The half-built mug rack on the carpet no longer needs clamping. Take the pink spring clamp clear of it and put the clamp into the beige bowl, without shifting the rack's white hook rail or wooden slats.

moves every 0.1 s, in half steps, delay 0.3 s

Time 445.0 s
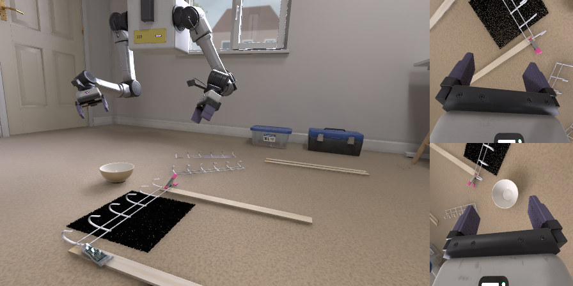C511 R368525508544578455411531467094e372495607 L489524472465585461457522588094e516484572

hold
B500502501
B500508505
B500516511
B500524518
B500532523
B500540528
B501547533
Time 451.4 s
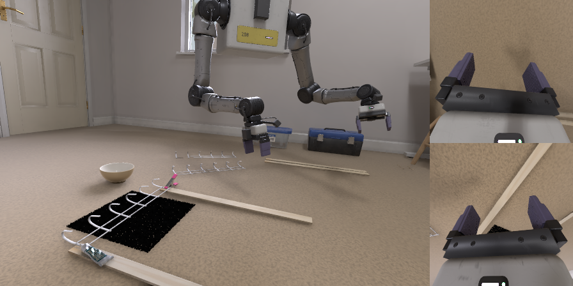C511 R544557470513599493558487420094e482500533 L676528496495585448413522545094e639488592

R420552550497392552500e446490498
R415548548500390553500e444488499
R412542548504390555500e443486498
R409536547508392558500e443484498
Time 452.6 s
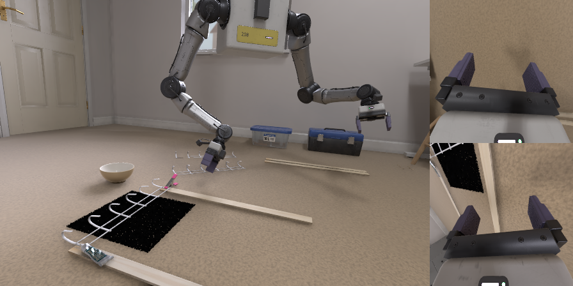C511 R495581497462579452508555583094e451492532 L676528496495585448413522545094e639488592

R437500531512436546500e466480496
R445498529512442541500e469482497
R452498525510450538500
R457498522507456533500
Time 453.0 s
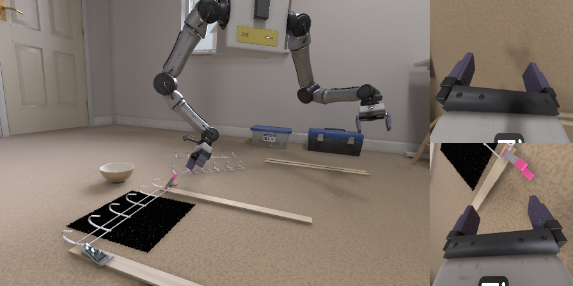C511 R478582505466569436437533570094e440487531 L676528496495585448413522545094e639488592

R465496520506464527500
R474496515506472519500
R483498510504480516500
R490500506
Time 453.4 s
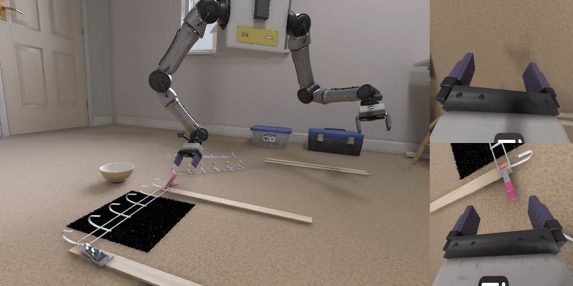C511 R469581510471565430413512547094e436485531 L676528496495585448413522545094e639488592

R497500502500496504500
hold
R500500500500500500500
hold
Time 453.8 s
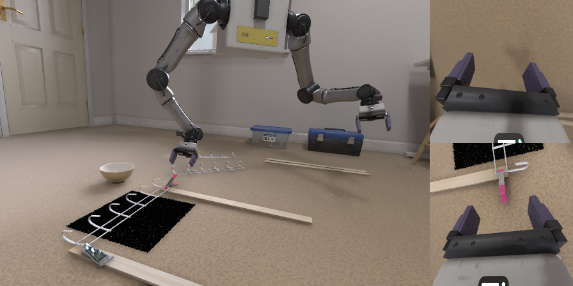C511 R465581512475564428406500534094e434483530 L676528496495585448413522545094e639488592

R499500498502500499460
R492510482505500497460
R483522459511500496460
R476534438519502494460
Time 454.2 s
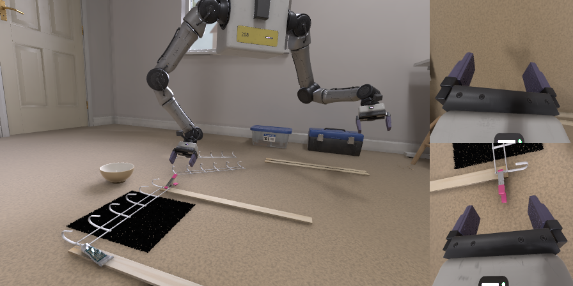C511 R465581512475564428406500533094e434483530 L676528496495585448413522545094e639488592

R473538424523502492460
R473538424523502492465
R475538431520500491500
R480538449515500494500
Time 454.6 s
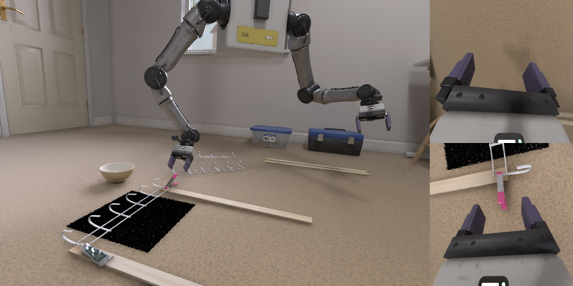C511 R461586504476572434406500534066e433482526 L676528497495585448413522545094e639488592

R484538463510500497500
R493534479
R497526486
R501514493
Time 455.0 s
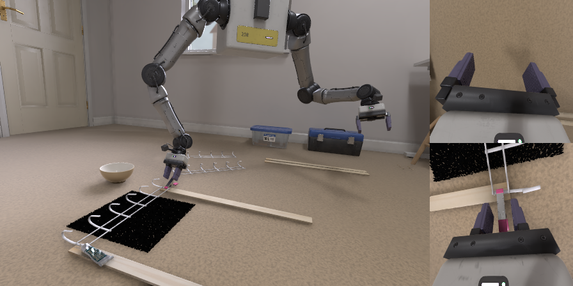C511 R456595490480581444406500534036e434482517 L676528496495585448413522545094e639488592

R498504497
hold
R498500501
hold
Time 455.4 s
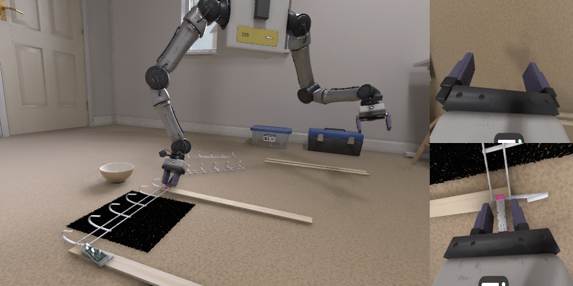C511 R456598488480581445406500534036e437484516 L676528496495585448413522545094e639488592

R502506499
R501510497500500500494
hold
R499502498
